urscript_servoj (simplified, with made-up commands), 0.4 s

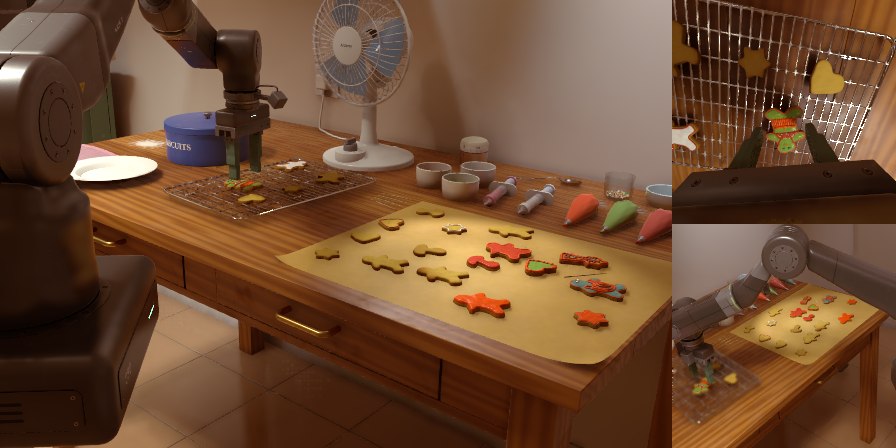R joints -80 73 40 0 67 115, 247 692 55, 0 1 -100, -57 -82 -1, 55. Torso joints 461. Camera 320 -681 428, 7 94 -33, 100 -7 1
servoj([-1.3982, 1.2733, 0.6935, -0.0005, 1.1661, 2.0042])
rq_move(127)
set_torso([0.461])

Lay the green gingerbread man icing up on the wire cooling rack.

servoj([-1.3978, 1.1861, 0.6798, -0.0005, 1.2683, 2.0038])
